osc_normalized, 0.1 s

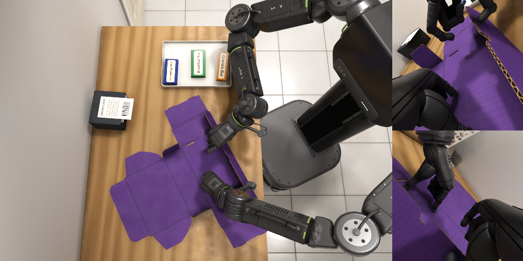R 513 -55 56, 23 4 -97, 95 20 23, 28, tips 13 12 90, 13 68 91, 5 37 62, -8 34 56, -18 33 50. L 573 41 14, 0 -1 -100, -31 95 -1, 46, tips 12 2 106, 12 -76 107, 5 -38 53, -8 -36 47, -18 -35 43. Base. Camera 666 109 1056, -11 -24 -96, -90 43 0

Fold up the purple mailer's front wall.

[0.022, -0.003, -0.033, 0.000, 0.000, 0.000, 0.29, 0.000, 0.000, 0.000, 0.000, 0.000, 0.000, 0.000, 0.000, 0.000, 0.000, 0.000, 0.000, 0.000, 0.000, 0.000, 0.000, 0.000, 0.000, 0.000, 0.000, 0.000, 0.23, 0.000, 0.000, 0.000, 0.000, 0.000, 0.000, 0.000, 0.000, 0.000, 0.000, 0.000, 0.000, 0.000, 0.000, 0.000, 0.000, 0.000, 0.000]
